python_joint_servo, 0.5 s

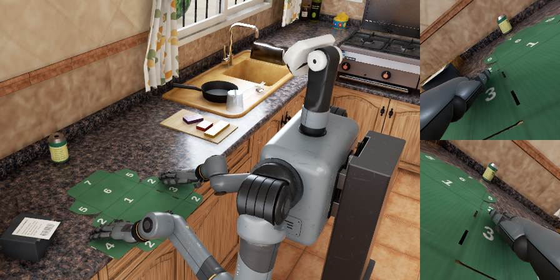R joints 2 29 -38 107 -14 -59 61, 539 -151 871, 19 4 -98, 98 -12 18, 28, tips 58 103 74, 33 142 97, 6 153 100, -22 145 96. L joints -7 13 -25 107 -18 -54 43, 534 176 870, 21 -4 -98, -97 -15 -20, 27, tips 58 -103 74, 33 -142 98, 6 -152 102, -22 -144 98. Torso joints 747. Base. Camera -200 928 1866, 43 -75 -50, -85 -52 4
right.servo_j([0.041, 0.506, -0.667, 1.874, -0.237, -1.025, 1.060])
right.gripper.move(0.028)
right.move_thumb(0.058, 0.103, 0.074)
right.move_index(0.033, 0.142, 0.097)
right.move_middle(0.006, 0.153, 0.100)
right.move_ring(-0.022, 0.145, 0.096)
left.servo_j([-0.125, 0.221, -0.428, 1.876, -0.318, -0.944, 0.744])
left.gripper.move(0.027)
left.move_thumb(0.058, -0.103, 0.074)
left.move_index(0.033, -0.142, 0.098)
left.move_middle(0.006, -0.152, 0.102)
left.move_ring(-0.022, -0.144, 0.098)
torso.move(0.747)
base.move(0.000, 0.000, 0.000)

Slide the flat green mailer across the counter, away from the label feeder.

right.servo_j([0.036, 0.508, -0.667, 1.876, -0.225, -1.025, 1.057])
right.move_thumb(0.059, 0.103, 0.074)
right.move_index(0.033, 0.144, 0.095)
right.move_middle(0.006, 0.150, 0.104)
right.move_ring(-0.022, 0.141, 0.100)
left.servo_j([-0.136, 0.220, -0.431, 1.885, -0.308, -0.966, 0.741])
left.move_index(0.033, -0.144, 0.092)
left.move_middle(0.006, -0.149, 0.106)
left.move_ring(-0.022, -0.142, 0.099)
